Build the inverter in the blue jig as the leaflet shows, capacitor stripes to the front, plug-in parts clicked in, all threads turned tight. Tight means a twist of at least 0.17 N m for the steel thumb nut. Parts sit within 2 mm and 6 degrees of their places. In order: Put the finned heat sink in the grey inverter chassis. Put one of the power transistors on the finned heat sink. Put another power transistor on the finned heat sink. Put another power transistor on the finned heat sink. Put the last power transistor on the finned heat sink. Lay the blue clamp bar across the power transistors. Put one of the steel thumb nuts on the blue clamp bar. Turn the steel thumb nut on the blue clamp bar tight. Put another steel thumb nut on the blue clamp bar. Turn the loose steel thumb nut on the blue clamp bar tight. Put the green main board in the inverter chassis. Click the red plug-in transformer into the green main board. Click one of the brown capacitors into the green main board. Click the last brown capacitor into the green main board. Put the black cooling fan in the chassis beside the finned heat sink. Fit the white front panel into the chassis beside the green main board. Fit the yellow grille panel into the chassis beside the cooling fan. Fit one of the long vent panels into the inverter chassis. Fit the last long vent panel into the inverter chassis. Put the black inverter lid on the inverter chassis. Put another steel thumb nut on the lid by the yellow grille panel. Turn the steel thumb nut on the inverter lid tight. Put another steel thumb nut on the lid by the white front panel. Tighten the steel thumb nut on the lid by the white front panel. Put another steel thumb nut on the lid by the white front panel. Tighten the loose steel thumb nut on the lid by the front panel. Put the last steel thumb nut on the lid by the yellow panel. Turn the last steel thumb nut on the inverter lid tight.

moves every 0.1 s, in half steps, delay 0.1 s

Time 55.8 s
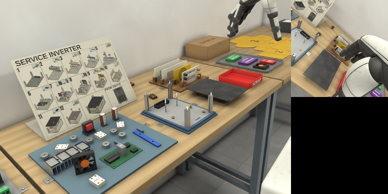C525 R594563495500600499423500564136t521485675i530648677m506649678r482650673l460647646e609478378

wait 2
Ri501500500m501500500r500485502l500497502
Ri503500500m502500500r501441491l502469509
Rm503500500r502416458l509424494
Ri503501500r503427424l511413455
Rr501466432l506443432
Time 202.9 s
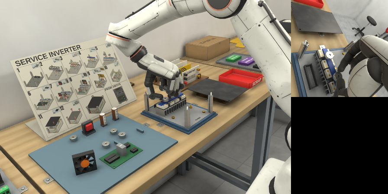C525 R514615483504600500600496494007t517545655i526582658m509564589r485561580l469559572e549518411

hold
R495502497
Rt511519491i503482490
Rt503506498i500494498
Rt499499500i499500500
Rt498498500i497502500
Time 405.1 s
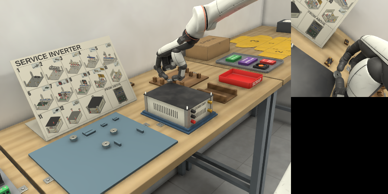C525 R520609514497600501429497570006t520546655i528583658m509564589r486561579l469560572e606508416

R501498498
hold
hold
hold
Rt507516493i503485492
Rt501503499i500497499
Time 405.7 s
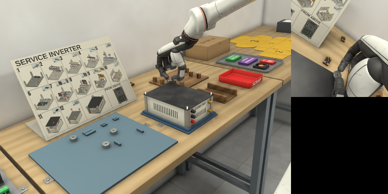C525 R520609514498600501434497575006t521546655i525583658m509564589r486561579l469560572e606507415

Rt500499500i500501500
Rt500498500i500502500
Rt500497500i499503500
Rt501495500i499507500m500499503r500499502l500499502
Rt502493500i499510499m500498509r500496505l500498505
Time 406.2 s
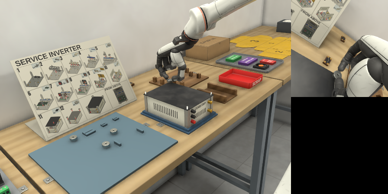C525 R520609514497600501434497575010t520544655i525585658m509564589r486561579l469560572e606507414

Rt503496500i499508499m500498512r500497509l501496506
Rm500498510r500499506l501498507
Rt502501500i500501500m500500508r500499503
Rr500500503l500500504
Rm500501503
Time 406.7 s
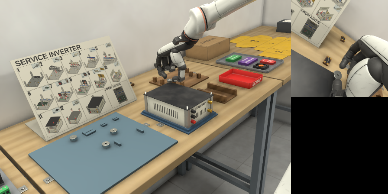C525 R520609514497600502434497575017t524539655i524594657m509561603r486558588l469556580e606507414

R498492494r500500503l501500502
R492474486r500500503l501500502
R477466469m500500501r500500503
R454476442499498498500r500500503l501499502
R436492421
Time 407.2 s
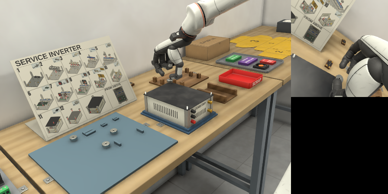C525 R516605509497600502434497575017t524540655i524594657m509562605r486558593l470556584e606507412

R426504409499498498500
R423508408498496499500
R423512406
R423518408498498501500
R423522406498498501500
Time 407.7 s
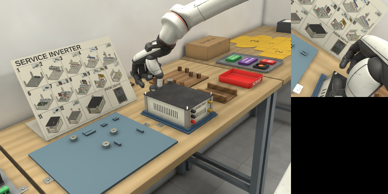C525 R496607484500600501433499574017t524540655i524594657m509562605r486557594l470555585e602506407

R424524410498496501500
R429528412498496501500
R437532420
R451530437498498501500
R467528459
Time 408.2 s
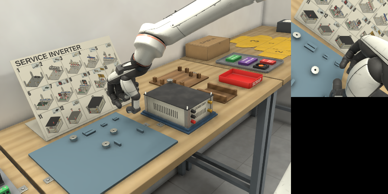C525 R476615461501600501431500572017t524540655i524594657m509562605r486557594l470555585e592509405

R484520480
R495514491
hold
hold
hold
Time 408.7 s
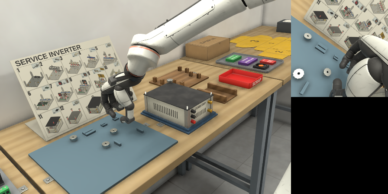C525 R472619456501600500431500572017t524540655i524594657m509562605r486557594l470555585e587511405

hold
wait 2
R504496501
R505496503
hold
hold
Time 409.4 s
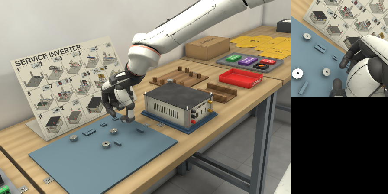C525 R472619457500600500431500572017t524540655i524594657m509562605r486557594l470555585e588511405

R502498499
R502500499t500498500i500501500
R490516495
R476534488
R473546487
R483544492500500500500
R493532496
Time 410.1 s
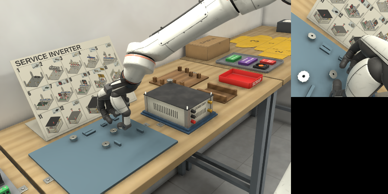C525 R468626455501600500431501572019t524538655i524595657m509562606r486557594l470555585e582514406

R499520498
R504508499
hold
hold
hold
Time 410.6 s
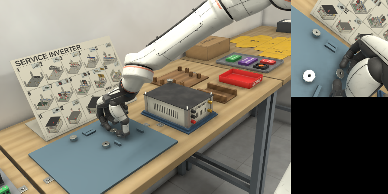C525 R467631454501600500431500572019t524538655i524595657m509562606r486557594l470555585e579515406

hold
Rt500506500i500495500
hold
Ri500495500
Ri500495500
Ri500495500
Rt500501499i500495500
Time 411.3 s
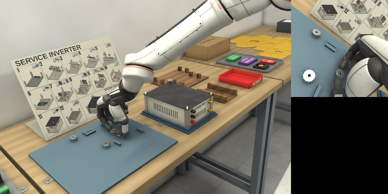C525 R467631454501600500431500572011t524544655i525590657m509562605r486557594l470555585e579515406

Rt500499499i500499499
Rt501502498i501498498m500500498r500500498l500501498
Rt501505498i501495498m500499495r500500496l501500496
Rt501507498i501494498r500500496
R509488502500496500500m500500495r500500496l501501496
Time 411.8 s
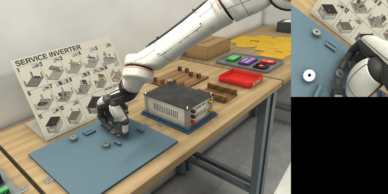C525 R467632454501600500431501572009t525544654i526586656m509562603r486557592l470556583e579515406

R527470500500488500500t501507498i501493498m500500495r500500496l501501496
R546456501500482500500r500500496
R558456500498476501500t501507498m500500496r500501496l500501497
R563464501498474501500m500500496r499501496l500501497
R565468502500472500500
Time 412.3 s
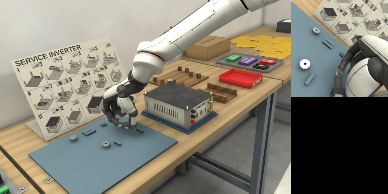C525 R475624454501600500422501562007t524545654i525585656m509561596r486557586l470557578e589510405

R566470500500472500500i501493497m500500496r499501496l500501497
R565472500498474499500
R561472501498474499500m500501497l500501497
R563472501498474499500t501508497m500502498r500502498l500501498
R566472500498472499500
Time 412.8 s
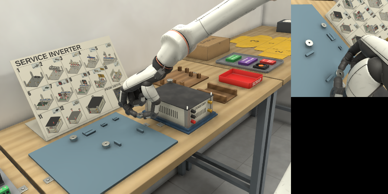C525 R492617454500600500409500540007t524545654i525585656m509562591r486558581l469558574e605505402

R569474501498470499500
R571472500498470499500
R577472501498466499500
R589470499498460499500
R594472500498458499500
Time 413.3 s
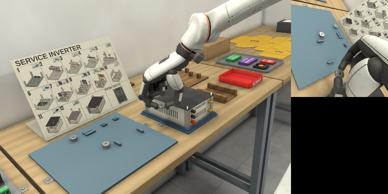C525 R511610454500600500401500513008t524545654i525585656m509563589r486560580l469559572e618503396

R585482500498464499500
R563494501497474497500
R534508501499486496500
R511514501499494496500
R502510499
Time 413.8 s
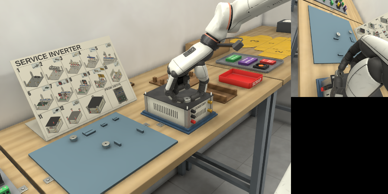C525 R529606454499600500401499485008t524545654i525585656m509563589r486560580l469559572e624503391

R500502500497500497500
hold
hold
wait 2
R500500500
hold
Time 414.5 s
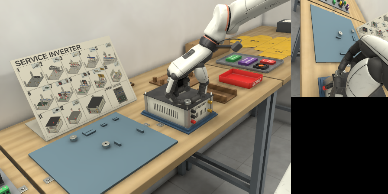C525 R529608454501600499401500484008t524545654i525585656m509563589r486560580l469559572e622503392

R500500500
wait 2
R502502499502500501500
R502504499
R501506498501506502500
R500506500500512500500
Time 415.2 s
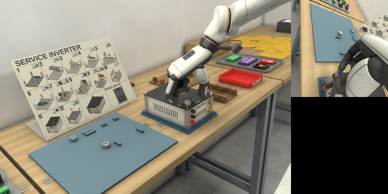C525 R529608454500600500401500484008t524545654i525585656m509563589r486560580l469559572e622503392

R500506500500520500500
R502506499500526500500t502507498r499501499
R502504499502530501500
R502504501502534501500
R504502501500536500500
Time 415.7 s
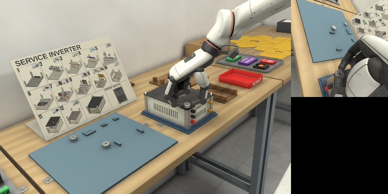C525 R529611454500600499400500504008t524545654i525585656m509563589r485561579l469559572e626503389

R502502499500534500500
R502502499502520499500
hold
hold
hold
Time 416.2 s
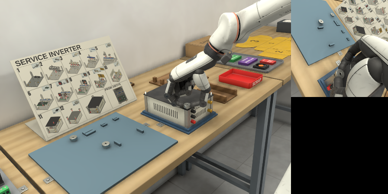C525 R529611454500600500404500527008t524545655i525585656m509563589r485561579l469559572e630504385

R502500499500514500500t501504499i501497499
R502500499498526501500t500499500i500499500
R502492499500522500500i500501500
R500480500500516500500t500498500i499501500
R496468499503508503500t500498500i499502500
